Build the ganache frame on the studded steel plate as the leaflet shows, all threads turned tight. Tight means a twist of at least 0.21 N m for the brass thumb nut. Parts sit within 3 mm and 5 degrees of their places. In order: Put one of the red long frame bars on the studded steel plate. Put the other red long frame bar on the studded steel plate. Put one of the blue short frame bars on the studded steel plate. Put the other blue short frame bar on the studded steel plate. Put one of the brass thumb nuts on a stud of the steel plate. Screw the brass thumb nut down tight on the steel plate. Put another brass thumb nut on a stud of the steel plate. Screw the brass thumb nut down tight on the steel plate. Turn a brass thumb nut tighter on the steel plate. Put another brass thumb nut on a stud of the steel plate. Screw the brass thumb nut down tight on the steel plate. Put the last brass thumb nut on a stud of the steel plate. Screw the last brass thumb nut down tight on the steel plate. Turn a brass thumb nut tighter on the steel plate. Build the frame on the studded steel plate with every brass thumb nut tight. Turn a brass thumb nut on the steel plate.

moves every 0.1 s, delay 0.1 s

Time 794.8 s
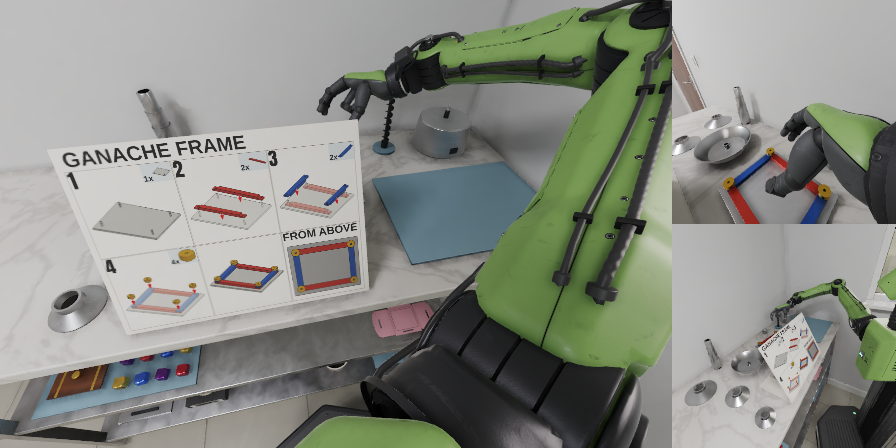C549 R499571391438575476447483583070t515504624i524589625m506589625r490541566e579522323 E462548

hold
hold
R500501500
hold
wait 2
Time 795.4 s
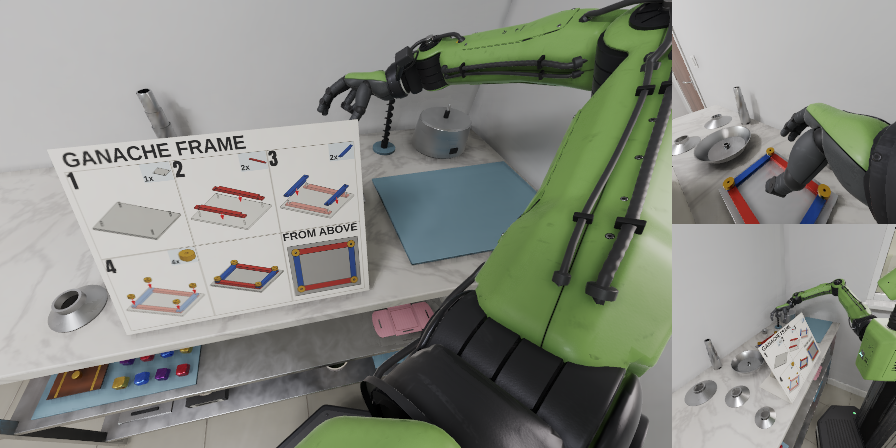C549 R499572391438575476447483583070t515504624i524589625m506589625r490541566e579523323 E462548

hold
hold
hold
hold
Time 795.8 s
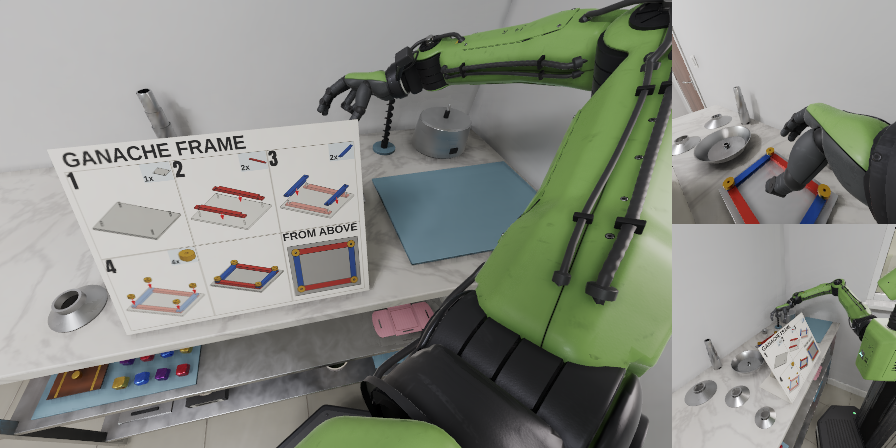C549 R499572391438575476447483583070t515504624i524589625m506589625r490541566e579523323 E462548

hold
hold
hold
hold
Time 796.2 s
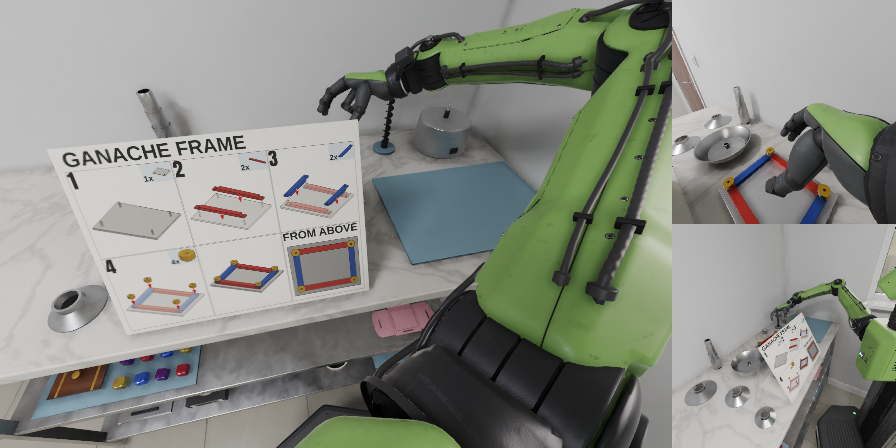C549 R499572391438575476447483583070t515504624i524589625m506589625r490541566e579523323 E462548

done
